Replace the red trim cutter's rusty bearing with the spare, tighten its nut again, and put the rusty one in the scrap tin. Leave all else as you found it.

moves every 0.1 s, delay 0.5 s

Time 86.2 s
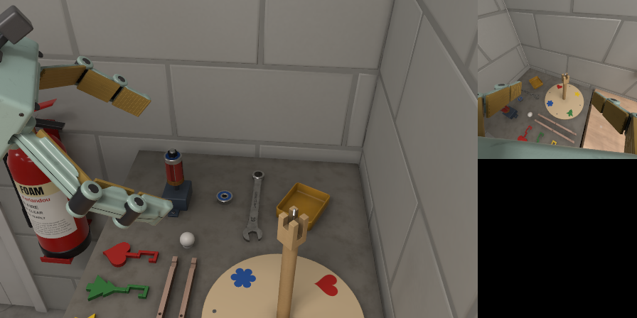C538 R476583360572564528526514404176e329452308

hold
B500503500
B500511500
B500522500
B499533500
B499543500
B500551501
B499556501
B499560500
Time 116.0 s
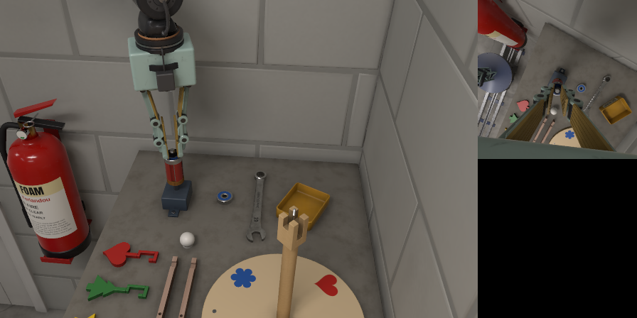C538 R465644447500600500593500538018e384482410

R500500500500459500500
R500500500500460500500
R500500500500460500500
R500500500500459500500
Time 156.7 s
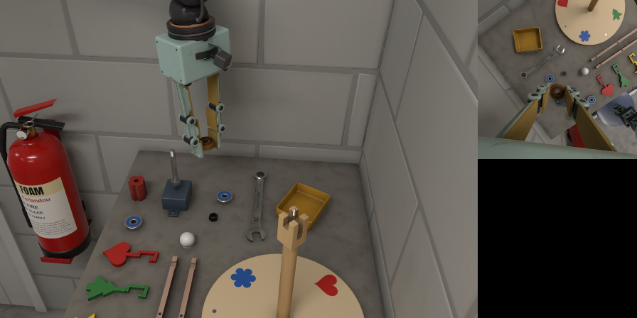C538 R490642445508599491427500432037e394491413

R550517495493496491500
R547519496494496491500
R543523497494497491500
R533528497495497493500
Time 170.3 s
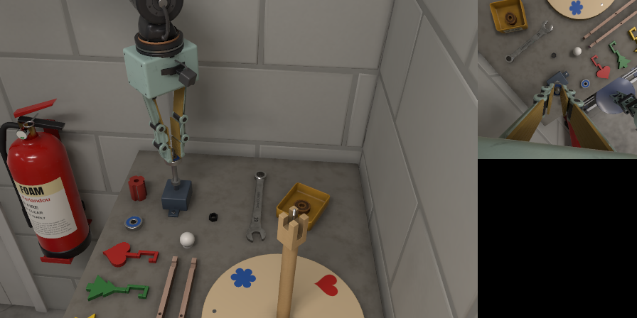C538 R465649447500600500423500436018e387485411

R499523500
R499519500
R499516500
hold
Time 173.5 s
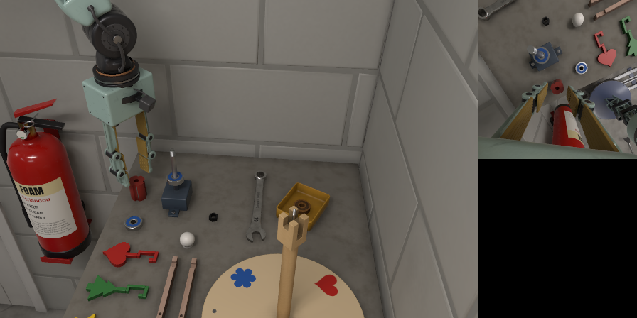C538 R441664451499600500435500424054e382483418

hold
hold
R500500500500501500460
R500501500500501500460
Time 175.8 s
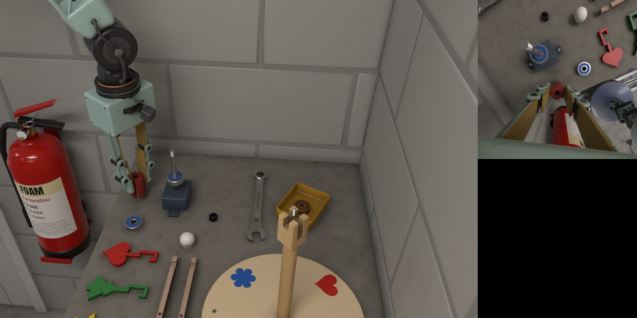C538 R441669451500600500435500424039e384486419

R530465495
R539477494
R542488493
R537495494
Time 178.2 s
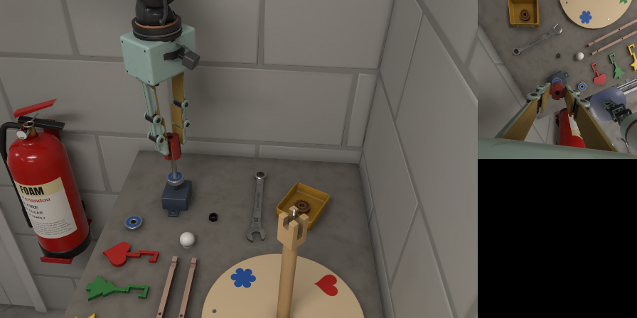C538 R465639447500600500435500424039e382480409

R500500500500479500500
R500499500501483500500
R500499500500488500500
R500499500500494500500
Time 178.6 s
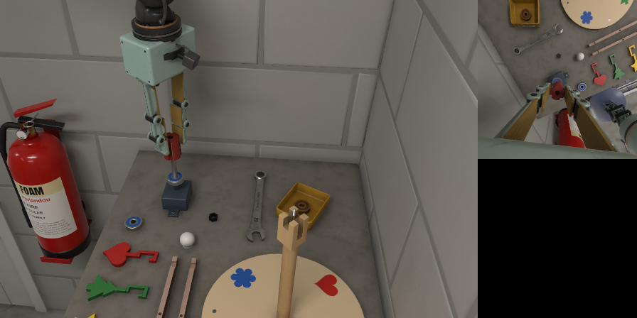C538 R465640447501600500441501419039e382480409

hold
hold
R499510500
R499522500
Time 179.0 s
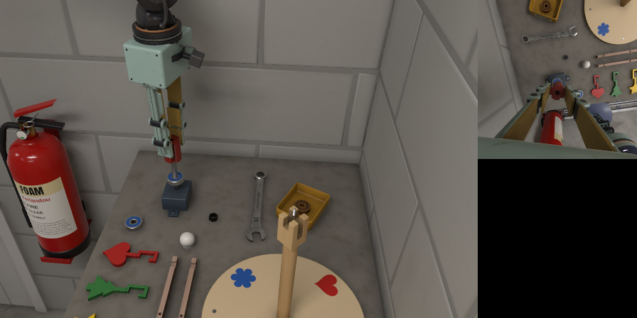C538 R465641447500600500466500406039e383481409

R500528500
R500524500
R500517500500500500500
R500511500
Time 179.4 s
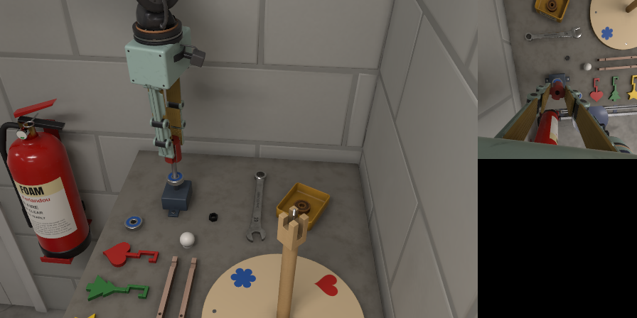C538 R465641447500600500469500405039e383481409

R500504500
hold
R500500500
hold
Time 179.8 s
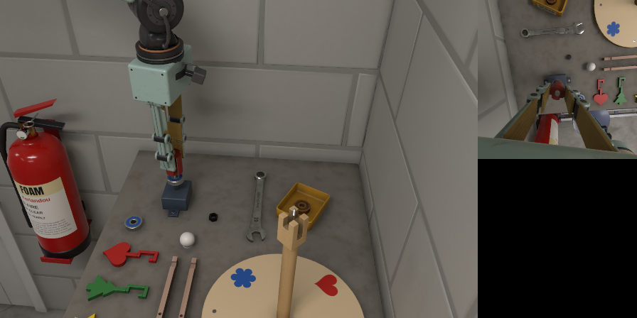C538 R465652447500600500469500405039e388486412

R500501500500500500510
R500501500500500500508
hold
hold
R500498500500500500507
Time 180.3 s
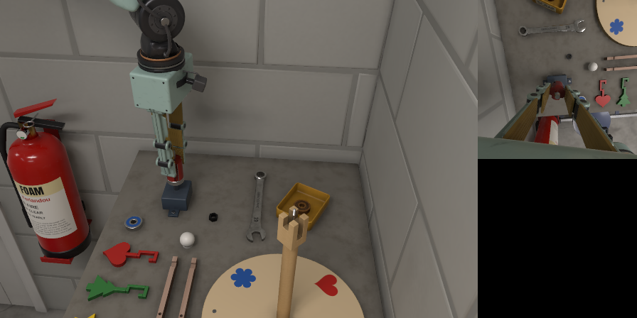C538 R465654447500600500469500405039e389487412

R500488500
R500476500
R500464500
R499459499
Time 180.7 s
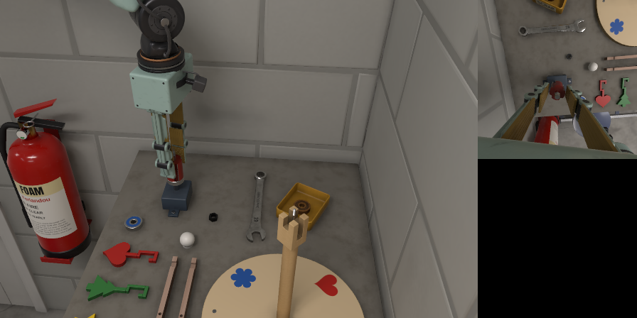C538 R465655447500600500469500405047e389487412

R495464495500501501500
R489476490500502501500
R480492482500505501500
R471504475500507500500
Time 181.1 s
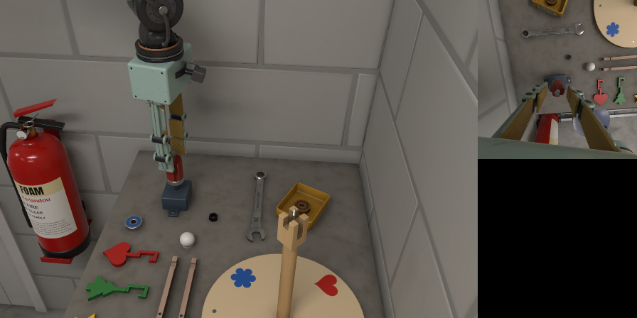C538 R465645447501600500469500405054e384482410

R467513471499508500500
R467519470499509501500
R472530474499510501500
R478539480499511501500
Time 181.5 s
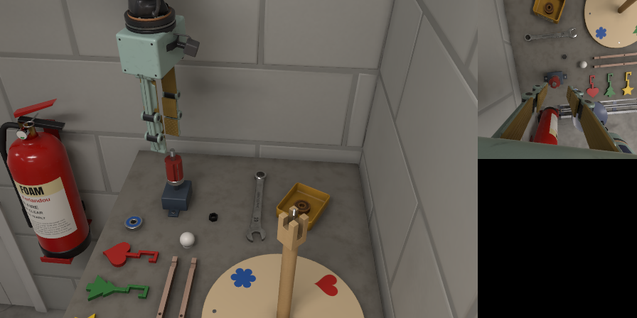C538 R460634443500600500465500406054e376475405

R486546488499511502500
R492549493499510502500
R497547497500508501500
R498542499500507500500
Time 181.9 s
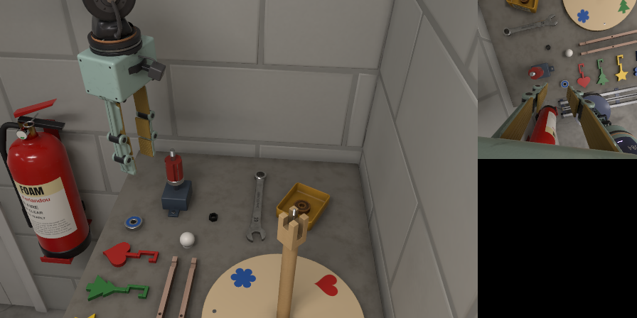C538 R448641432501600501454501411054e372471401

R500532499500506499500
R500522500500504499500
R499509500
R500502500
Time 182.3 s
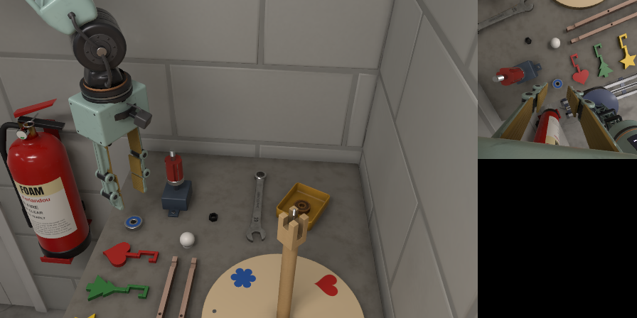C538 R442664427499600500440500420054e384480403

hold
hold
R500507500
R500514500
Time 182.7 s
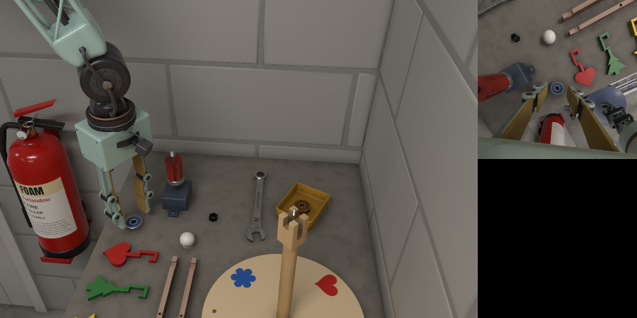C538 R442674427500600500435500424054e390485406

R501515500
R500510500
R500505500
hold
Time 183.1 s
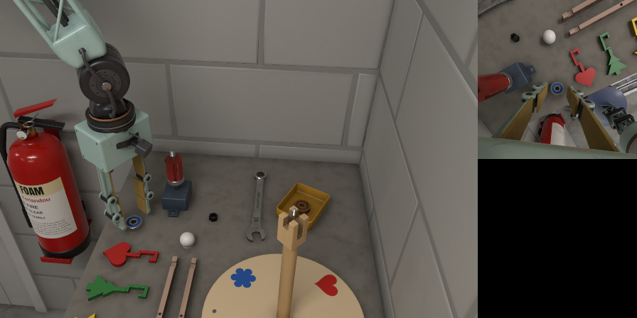C538 R442675427500600500435500424054e391486406

R500500500
R500500500500500500460
R500500500500500500460
R500500500500500500460
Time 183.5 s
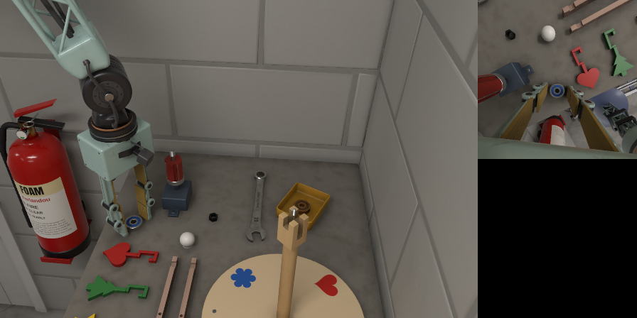C538 R443680427500600500435500424054e394489407

R500500500500500500460
R500500500500500500490
R500500500500500500490
R500500500500500500490
hold
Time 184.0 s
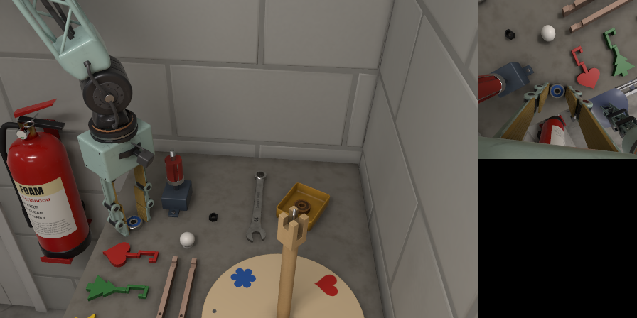C538 R442680427500600500435500424038e394489407

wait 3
R500488500
R500473500
R499458500
R501451501
R502447502
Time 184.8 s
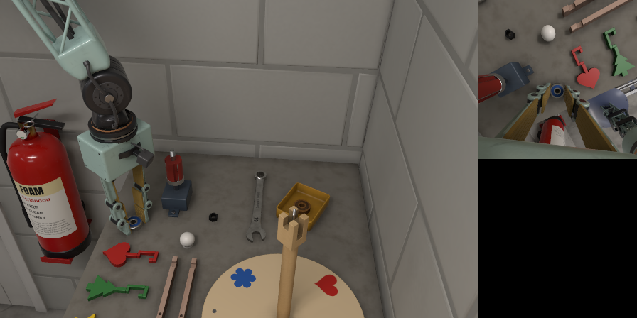C538 R442680427500600500435500424038e394489407

R505448504
R512452511
R520457518
R529470527
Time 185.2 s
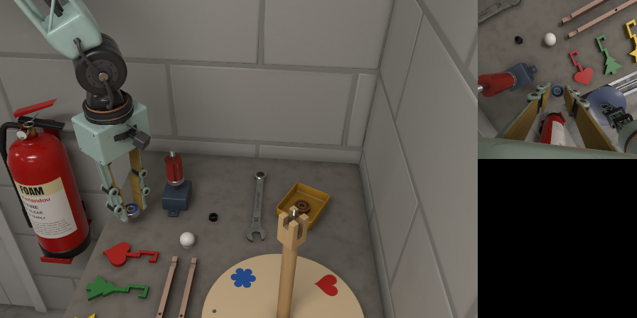C538 R443663427501600500435501424038e383479403

R536483533
R537493533500500500500
R533497529
R522504520
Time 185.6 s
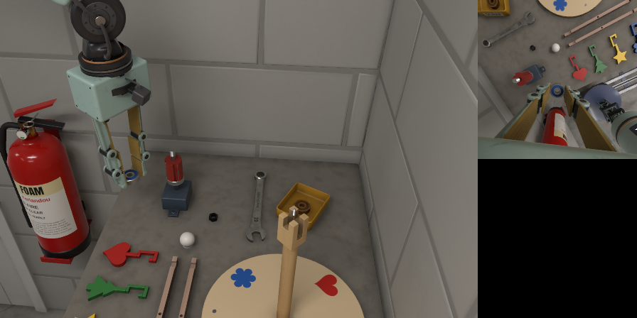C538 R446644430501600500435501424038e374472400

R512510511
R505508505
R501503501
hold
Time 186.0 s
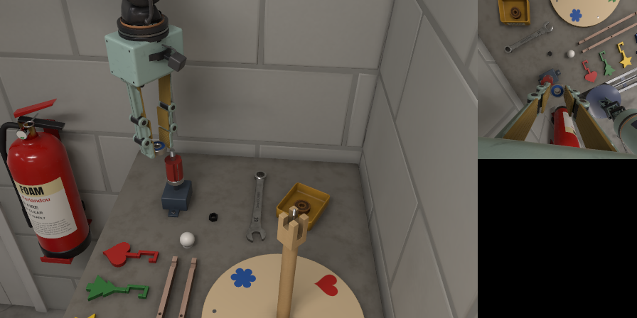C538 R462637444498600499435498424038e380478407

hold
R501502500
R501503501
R501504501
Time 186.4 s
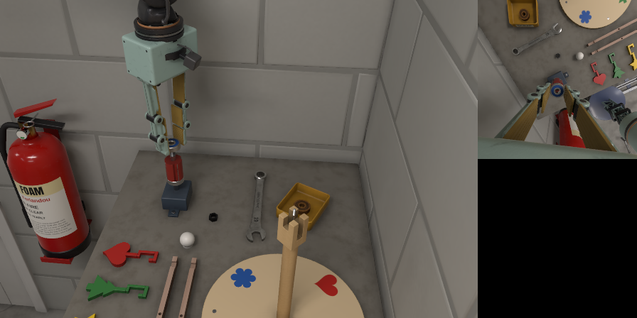C538 R465639447500600500435500424038e382480409

R500505500
R500506499
R499508500
R499511500
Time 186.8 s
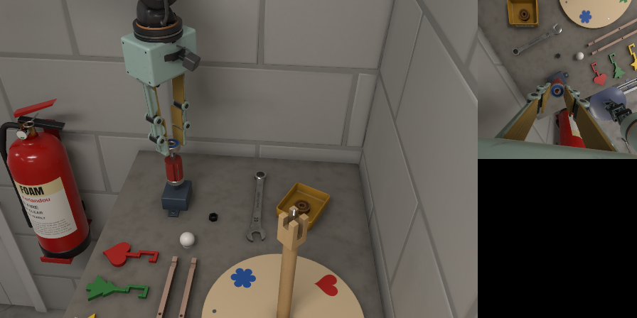C538 R465640447500600500435500424038e382480409

R499513500
R499514500500497500500
R499514500500493500500
R499513500500486500500
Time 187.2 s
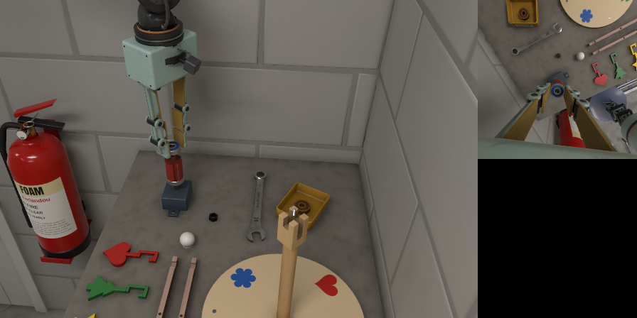C538 R465642447500600500435500424038e383481409

R499512500500479501500
R499513500500475501500
R500513500500473501500
R499513500500473500500
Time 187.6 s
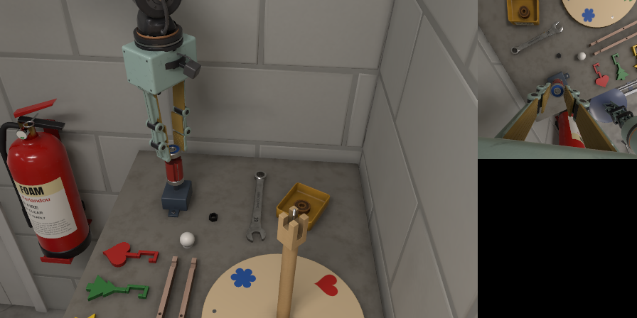C538 R465644447501600500439501421038e384482410

R499513500500474500500
R499512500500480500500
R499511500499486500500
R499510500500492501500
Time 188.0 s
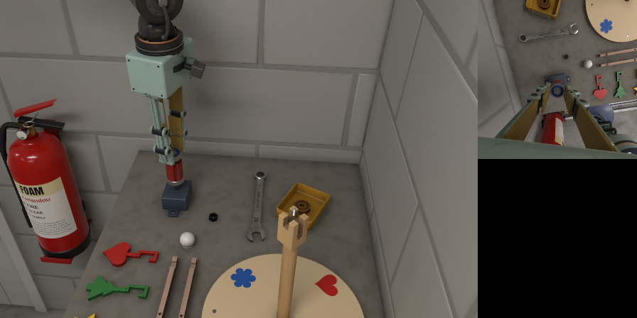C538 R465647447500600500470500405038e386483410

hold
hold
R499505500500499500500
R499501500500499500510
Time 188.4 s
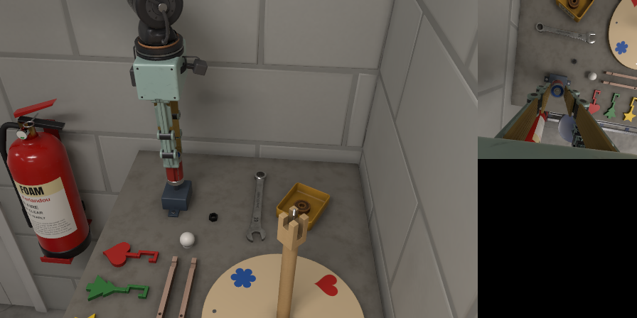C538 R465648447501600500500500400038e386484411

R499501500500499500509
hold
hold
R500500500
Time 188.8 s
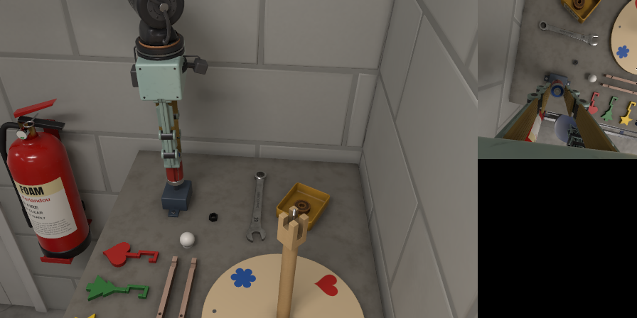C538 R465648447500600500502500400038e386484411

hold
R500498500
R500488500
R501477500
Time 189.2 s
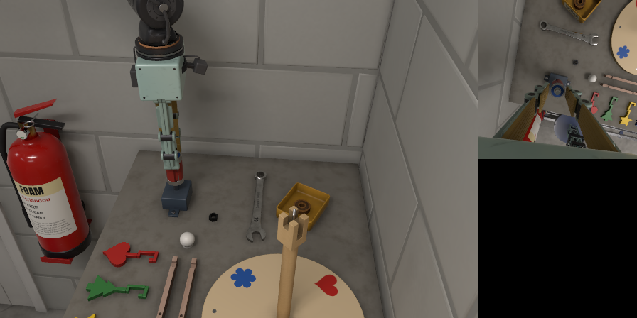C538 R465649447500600500503500400047e386484411

R502471499500501500500
R505474497500503500487
R512487491500506501500
R520501486500510501500
R529515481500514501500
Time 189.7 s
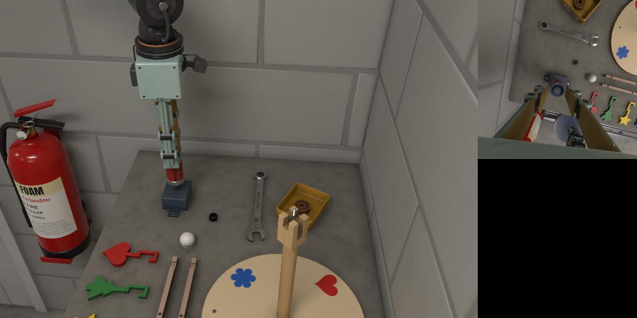C538 R465645448500600500503500400047e384482410

R534521477500517500500
R534529477500519499500
R529536480499520499500
R520543486499521498500
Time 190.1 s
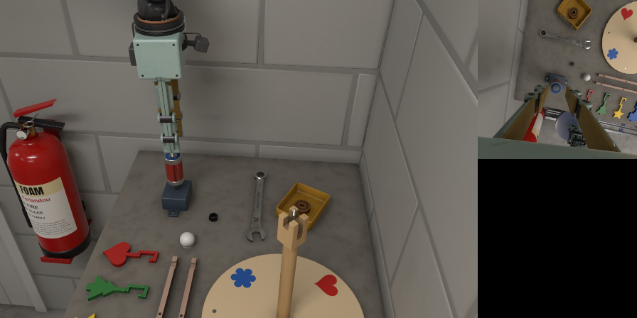C538 R469636445500600500496500400043e384481407

R513548491499520498500
R505547496500518498500
R502543499500516498500
R499532500500512498500
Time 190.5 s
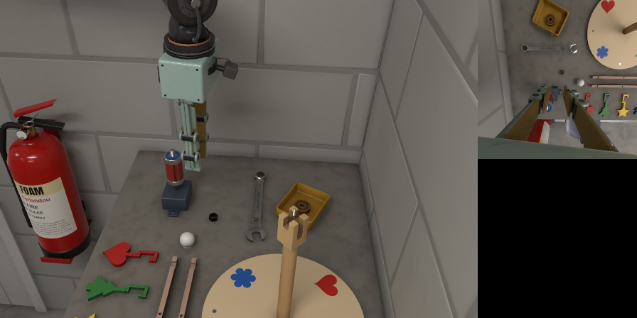C538 R483646436498600500470500405034e398491404

R499522501500508498500
R499511500
R500503500
hold
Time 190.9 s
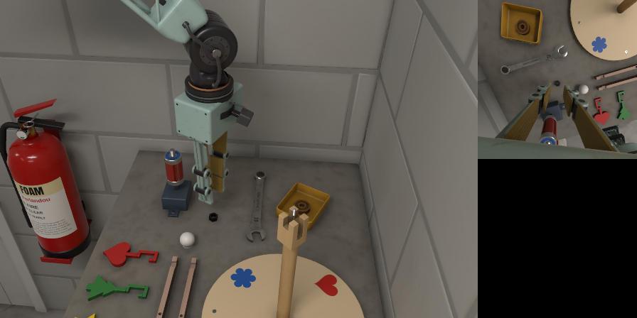C538 R488666432498600500444499417034e408502405

hold
R500506500
R500512500
R500514500
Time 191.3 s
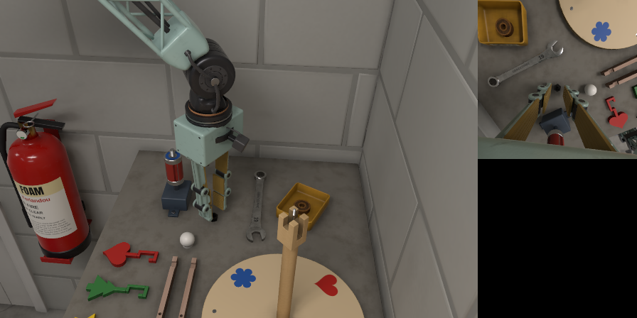C538 R487674432500600500436500423034e410505406

R499510500
hold
hold
R500500500
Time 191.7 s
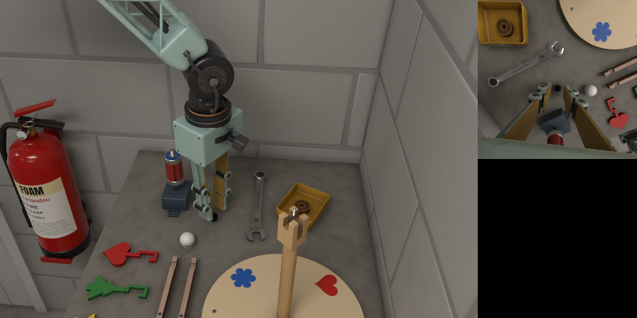C538 R487675432500600500436500423034e410505406

R500500500499500500476
hold
R500500501500500500500
hold
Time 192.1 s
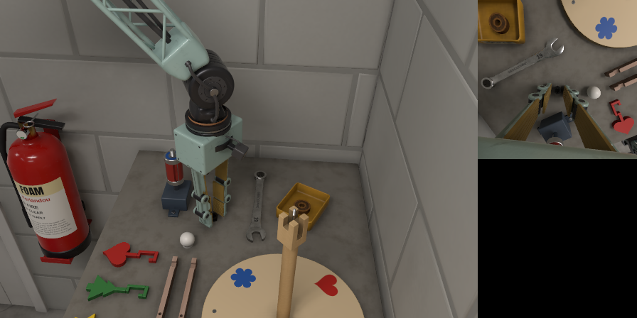C538 R487680432500600500436500423034e412508407

hold
hold
hold
hold
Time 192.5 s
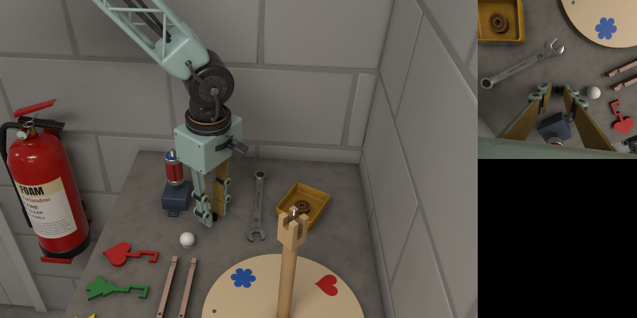C538 R487679432500600500436500423024e412508407

R500489500
R500476500
R500462500
R500456500
R498452501
R495451504
